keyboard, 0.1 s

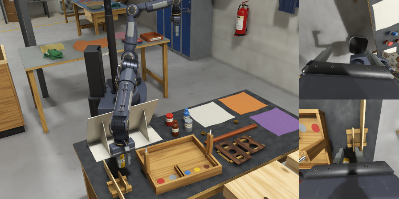R -162 919 1063, 0 100 0, -89 0 -45, 36. L 170 578 2074, 0 100 0, 0 0 -100, 110. Base. Camera 1060, -2 48 88, 100 4 0

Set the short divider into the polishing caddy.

R> a3 f10 s3 x7
